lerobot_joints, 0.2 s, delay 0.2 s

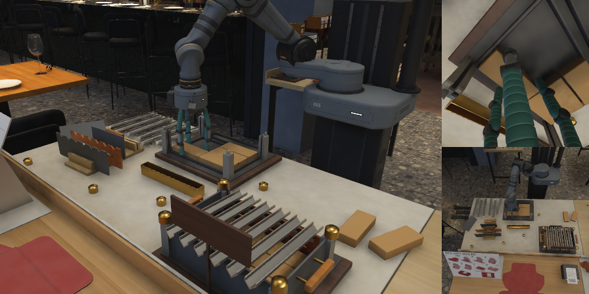R joints 75 -54 42 102 -11 43 57, 458 -292 49, 0 0 -100, -100 -1 0, 77. Torso joints 723. Base. Camera 1213 502 544, -68 -60 -41, -67 75 0
{"j1.pos": 75.2, "j2.pos": -53.9, "j3.pos": 41.9, "j4.pos": 101.6, "j5.pos": -11.1, "j6.pos": 42.6, "j7.pos": 57.1, "grip.pos": 60, "t1.pos": 722.7, "forward.pos": 0.0, "left.pos": 0.0, "turn_left.pos": 0.0}

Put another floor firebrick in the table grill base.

{"j1.pos": 74.3, "j2.pos": -53.4, "j3.pos": 37.9, "j4.pos": 102.0, "j5.pos": -12.3, "j6.pos": 46.8, "j7.pos": 55.4, "grip.pos": 65, "t1.pos": 722.7, "forward.pos": 0.0, "left.pos": -0.3, "turn_left.pos": 0.0}
